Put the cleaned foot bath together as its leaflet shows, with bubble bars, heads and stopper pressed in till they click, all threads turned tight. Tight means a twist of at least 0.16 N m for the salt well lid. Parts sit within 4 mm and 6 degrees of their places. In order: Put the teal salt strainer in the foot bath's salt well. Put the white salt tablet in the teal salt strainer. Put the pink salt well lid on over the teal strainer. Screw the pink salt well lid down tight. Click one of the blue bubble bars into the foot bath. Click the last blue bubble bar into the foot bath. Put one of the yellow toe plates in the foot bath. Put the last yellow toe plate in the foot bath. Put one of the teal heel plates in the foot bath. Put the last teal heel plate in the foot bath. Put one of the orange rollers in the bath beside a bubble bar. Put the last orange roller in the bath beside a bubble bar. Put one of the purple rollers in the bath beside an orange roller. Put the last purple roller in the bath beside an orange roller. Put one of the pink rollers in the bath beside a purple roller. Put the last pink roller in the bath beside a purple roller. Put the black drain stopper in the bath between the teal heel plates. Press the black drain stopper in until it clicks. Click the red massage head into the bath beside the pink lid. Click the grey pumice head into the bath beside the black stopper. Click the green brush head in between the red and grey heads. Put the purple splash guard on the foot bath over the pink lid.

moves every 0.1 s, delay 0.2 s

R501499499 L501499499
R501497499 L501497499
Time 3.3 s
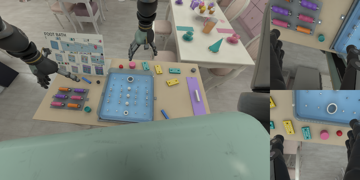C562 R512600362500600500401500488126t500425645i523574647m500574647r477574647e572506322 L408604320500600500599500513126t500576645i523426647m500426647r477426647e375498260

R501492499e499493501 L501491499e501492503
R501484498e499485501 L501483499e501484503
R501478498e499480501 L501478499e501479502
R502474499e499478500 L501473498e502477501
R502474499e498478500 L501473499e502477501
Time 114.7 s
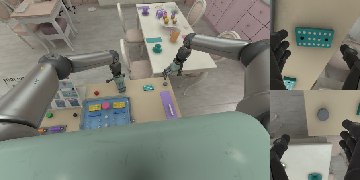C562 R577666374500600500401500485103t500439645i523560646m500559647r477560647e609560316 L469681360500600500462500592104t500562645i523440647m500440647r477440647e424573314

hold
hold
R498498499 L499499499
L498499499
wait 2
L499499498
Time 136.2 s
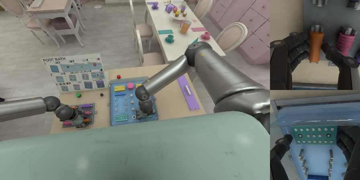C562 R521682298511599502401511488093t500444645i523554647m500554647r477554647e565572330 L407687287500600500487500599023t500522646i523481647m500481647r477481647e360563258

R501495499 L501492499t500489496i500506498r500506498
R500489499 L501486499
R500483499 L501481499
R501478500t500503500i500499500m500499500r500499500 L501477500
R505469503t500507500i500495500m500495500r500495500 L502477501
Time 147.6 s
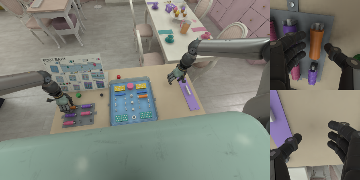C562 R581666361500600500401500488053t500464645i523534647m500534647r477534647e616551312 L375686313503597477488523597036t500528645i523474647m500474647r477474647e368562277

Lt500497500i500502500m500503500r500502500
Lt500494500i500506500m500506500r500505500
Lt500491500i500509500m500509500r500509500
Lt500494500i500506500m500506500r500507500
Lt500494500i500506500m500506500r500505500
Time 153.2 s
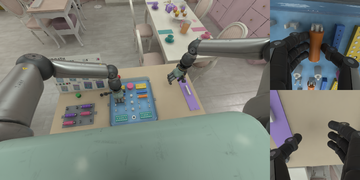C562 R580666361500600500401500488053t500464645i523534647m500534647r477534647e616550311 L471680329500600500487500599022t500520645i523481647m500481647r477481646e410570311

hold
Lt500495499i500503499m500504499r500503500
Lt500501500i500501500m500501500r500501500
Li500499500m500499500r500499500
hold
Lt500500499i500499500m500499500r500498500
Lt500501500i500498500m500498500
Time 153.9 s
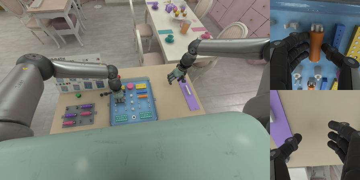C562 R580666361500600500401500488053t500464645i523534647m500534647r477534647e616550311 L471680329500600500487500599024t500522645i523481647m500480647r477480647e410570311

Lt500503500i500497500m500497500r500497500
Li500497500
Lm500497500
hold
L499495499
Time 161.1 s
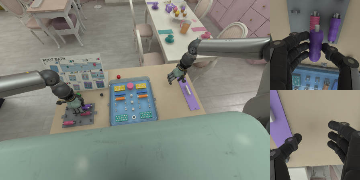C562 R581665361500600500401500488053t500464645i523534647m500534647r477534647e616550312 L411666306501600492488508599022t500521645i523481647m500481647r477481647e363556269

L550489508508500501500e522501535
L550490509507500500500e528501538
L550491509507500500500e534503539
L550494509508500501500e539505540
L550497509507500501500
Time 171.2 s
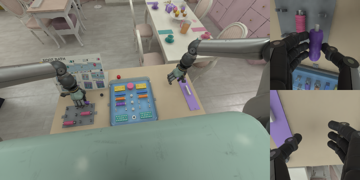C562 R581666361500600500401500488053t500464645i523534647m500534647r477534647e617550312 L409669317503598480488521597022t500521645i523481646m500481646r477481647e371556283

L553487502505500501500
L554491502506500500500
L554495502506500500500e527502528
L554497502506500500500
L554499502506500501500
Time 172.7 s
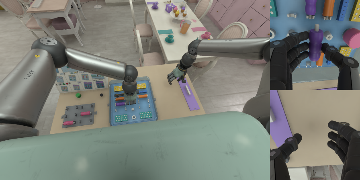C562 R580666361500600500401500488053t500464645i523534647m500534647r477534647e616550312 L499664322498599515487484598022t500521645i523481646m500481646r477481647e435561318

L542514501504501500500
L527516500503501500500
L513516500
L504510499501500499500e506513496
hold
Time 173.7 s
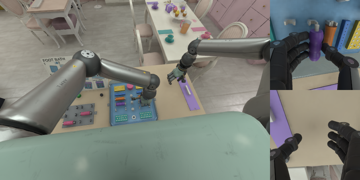C562 R580665361500600500401500488053t500464645i523534647m500534647r477534647e616550312 L518673323498597522488478597022t500521645i523481646m500481646r477481647e455570315

L498499499
L498499498
hold
hold
L499499499
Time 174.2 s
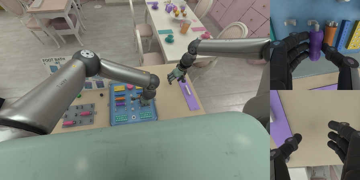C562 R580665361500600500401500488053t500464645i523534647m500534647r477534647e616550312 L518673323498597522488478597022t500521645i523481646m500481646r477481647e455570315

hold
L499502499
L499507498500500499500
L499510498500501498500
L498510498
L499508498
L500505499
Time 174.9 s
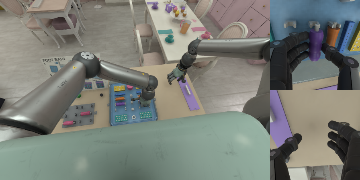C562 R580665361500600500401500488053t500464645i523534647m500534647r477534647e616550312 L518677323499598522488478597022t500521645i523481646m500481646r477481647e454571315

L500504499
L499503499
L499502499
hold
hold
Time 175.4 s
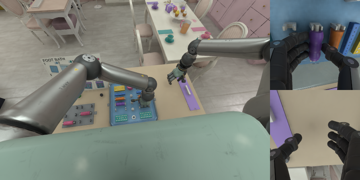C562 R580665361500600500401500488053t500464645i523534647m500534647r477534647e615550312 L518680323499598522488478597022t500521645i523481646m500481646r477481647e454574314

hold
Lt500494498i500503499m500503499r500504498
Lt500501500i500501500m500501500r500501500
Li500499500m500499500r500499500
hold
Lt500501500i500499500m500498500r500499500
Li500498500r500498500
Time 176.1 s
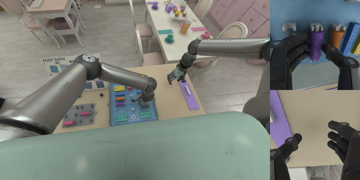C562 R580665361500600500401500488053t500464645i523534647m500534647r477534647e616550312 L518680323499598522488478597025t500522645i523480647m500480647r477480647e454574314

Lt500504500i500496500m500497500r500496500
Lt500503500i500497500
hold
hold
L499497498
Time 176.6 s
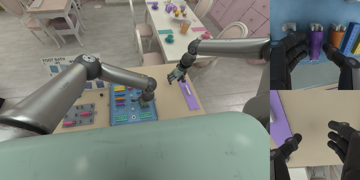C562 R580665361500600500401500488053t500464645i523534647m500534647r477534647e616550312 L518680323499598522488478597030t500525645i523476647m500477647r477477647e454574314

L499494498
L500488498
L500482498
L494475498t500503500i500497500m500497500r500498500
L484468495
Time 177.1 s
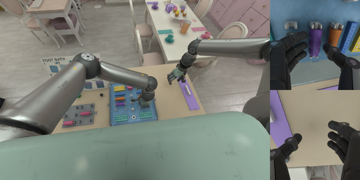C562 R580665361500600500401500488053t500464645i523534647m500534647r477534647e616550312 L518676322500598522488478597032t500526645i523476647m500476647r477476647e454572315

L472468492499499500500r500498499e475471509
L459475488498499500500e468467508
L452484486498500500500e459477504
L449490485497500500500
L448493484497500500500
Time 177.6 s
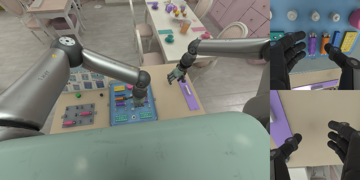C562 R580665361500600500401500488053t500464645i523534647m500534647r477534647e615550312 L504662319500598521488479597037t500528645i523473647m500473647r477474646e442560318

L448496484497500501500
L448499485497500501500
L449500485497499500500
L448501484497499500500
L448501484497500500500
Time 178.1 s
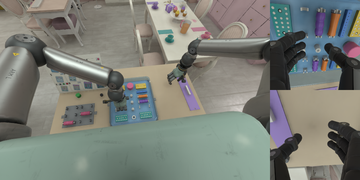C562 R580665361500600500401500488053t500464645i523534647m500534647r477534647e616550312 L475660311499599516488484598038t500529645i523473647m500473647r477473646e415555315

L449502485498500500500
L449503485498500500500
L449504485497500500500
L449504485497499500500
L448505484497499500500
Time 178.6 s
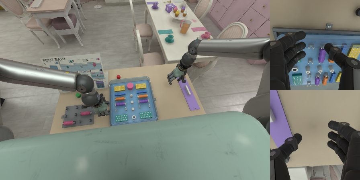C562 R581665361500600500401500488053t500464645i523534647m500534647r477534647e616550312 L447661303500599511487489599038t500529645i523473647m500473647r477473646e385554299

L448505484497500500500e459506438
L449505486498500500500e465508435
L449506485498500500500e474500441
L450506485498500500500
L449507486498500500500
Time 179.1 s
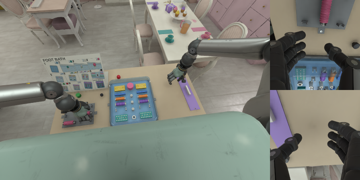C562 R581665361500600500401500488053t500464645i523534647m500534647r477534647e617550312 L416665295500600506487494599038t500529645i523473647m500473647r477473646e360555261

L450508486498500500500
L450510485498500500500
L452512486498500500500
L456514487
L466515490499500501500
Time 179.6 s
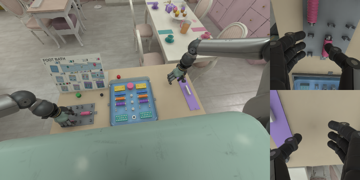C562 R581665361500600500401500488053t500464645i523534647m500534647r477534647e616550312 L391669288500600502486498599038t500529645i523473647m500473647r477473646e355553240

L480517494
L491514497
hold
L500500498
hold
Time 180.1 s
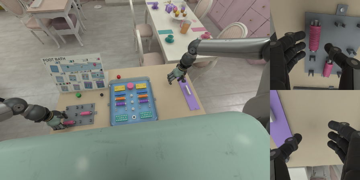C562 R581665361500600500401500488053t500464645i523534647m500534647r477534647e616550312 L378677284500600500487500599038t500529645i523473647m500473647r477473646e355554234

hold
hold
L501499500
L502499501
L502499500
hold
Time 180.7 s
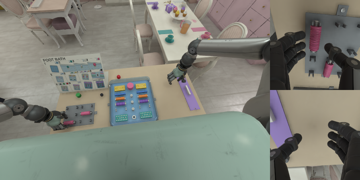C562 R581665361500600500401500488053t500464645i523534647m500534647r477534647e616550312 L378677284500600500487500599038t500529645i523473647m500473647r477473646e355554234

hold
hold
L500507499
L500514498500501500500
L500516498
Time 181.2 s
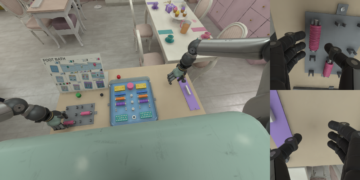C562 R581665361500600500401500488053t500464645i523534647m500534647r477534647e616550312 L378678284500600500486500599038t500529645i523473647m500473647r477473646e355554234

L500515499t500499499i500501500m500501500r500501500
L501513499
L501509499500500500500t500499500
L500504499i500501500
hold
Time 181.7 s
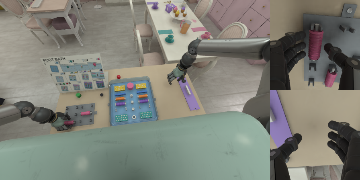C562 R581665361500600500401500488053t500464645i523534647m500534647r477534647e616550312 L378686284500600500487500599036t500528645i523474647m500474647r477474646e355557240

hold
L501499499t500498500i500502500m500502500r500501500
Lt500495500i500505500m500505500r500505500
Lt500491500i500508500m500508500r500508500
Lt500495500i500505500r500510500
Lt500495500i500505500m500505500r500505500
Lt500497499i500501500m500501500r500500499
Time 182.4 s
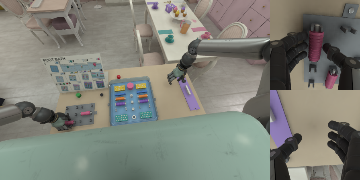C562 R581665361500600500401500488053t500464645i523534647m500534647r477534647e616550312 L378687284500600500487500599027t500523645i523479647m500478647r477478646e355557241

Lt500493498i500503499m500502499r500501499
Lt500489496i500505498m500504498r500504498
L500498499t500488496i500506498m500506498r500505499
L500493499r500506499
L501487499i500506498m500506498
L501481499r500506498
L501477500
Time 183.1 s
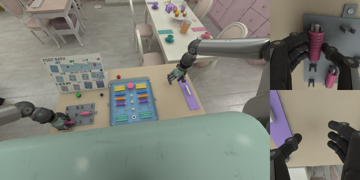C562 R581665361500600500401500488053t500464645i523534647m500534647r477534647e616550312 L378685284500600500487500599022t500520645i523481647m500481647r477481647e355556238

L504478500
L509480501
L522482504500500500500
L535483507501500500500
L544486508502500500500
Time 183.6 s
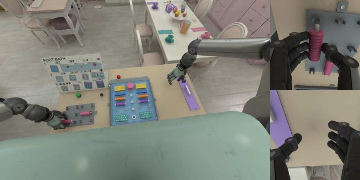C562 R581665361500600500401500488053t500464645i523534647m500534647r477534647e616550312 L380675284500600500487500599022t500521645i523481647m500481646r477481646e355554233

L549487509
L550488509501500500500
L550490509502500500500
L551491509502500500500
L551491509502500500500
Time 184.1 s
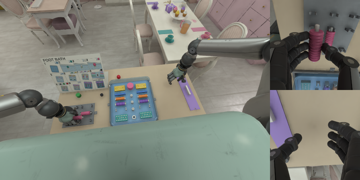C562 R581665361500600500401500488053t500464645i523534647m500534647r477534647e616550312 L404667289500600503487497599022t500521645i523481647m500481646r477481646e356556246

L551491509503500501500
L551492509503500501500
L552492510502500500500e536508560
L551493509502500500500e543504559
L551493509503500500500e552497559
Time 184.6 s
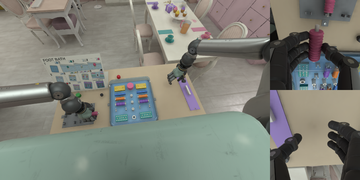C562 R581665361500600500401500488053t500464645i523534647m500534647r477534647e616550312 L432663295499600508488492599022t500521645i523481647m500481646r477481646e367562275

L550493509503500500500e558487556
L550493509503500500500e564483550
L551494509503500501500e569482544
L551495509502500501500e566488533
L550496509502500500500e560489523
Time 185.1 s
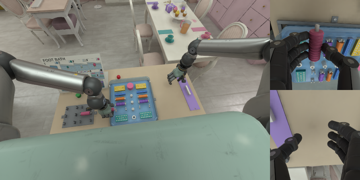C562 R580665361500600500401500488053t500464645i523534647m500534647r477534647e616550312 L460659300499599513488487598022t500521645i523481647m500481646r477481646e396558306

L550498509503500499500e559488517
L549499509503500500500e556495511
L549500509502500500500e555495505
L550502509502500500500e555493502
L549507509503500500500e551500499
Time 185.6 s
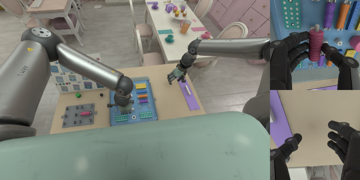C562 R580665361500600500401500488053t500464645i523534647m500534647r477534647e616550312 L491658306497598518488482598022t500521645i523481647m500481646r477481646e437551319

L547512508e544511495
L540519507502501499500e533523493
L531525505502501499500e527526492
L517525503e518522493
L506520501501500500500e506522495
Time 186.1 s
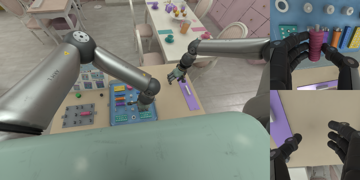C562 R580666361500600500401500488053t500464645i523534647m500534647r477534647e615550312 L514664311497598521488479597022t500521645i523481647m500481646r477481646e457556317

L501511499e500516497
hold
L499499499501500499500
hold
hold
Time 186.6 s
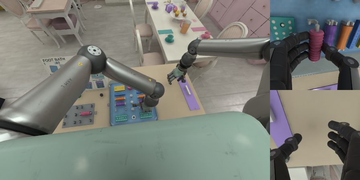C562 R580665361500600500401500488053t500464645i523534647m500534647r477534647e616550312 L520673312497598522488478597022t500521645i523481647m500481646r477481646e462565315

hold
hold
L498499499
L497499498
hold
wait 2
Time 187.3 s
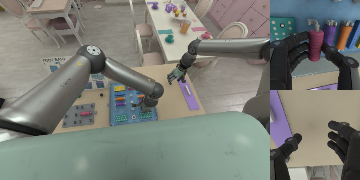C562 R580666361500600500401500488053t500464645i523534647m500534647r477534647e615550312 L519673312498597522488478597022t500521645i523481647m500481646r477481646e461565315

L500506499
L500513498500500499500e497516497
L499513498e494519497
L498509499e495515497
L499507499
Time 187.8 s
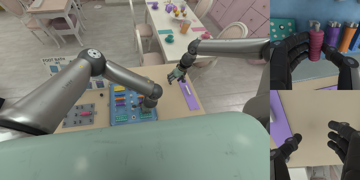C562 R580666361500600500401500488053t500464645i523534647m500534647r477534647e615550312 L519676312498598522488478597022t500521645i523481647m500481646r477481646e460568315

L499506499
L499504498
L499502499
hold
hold
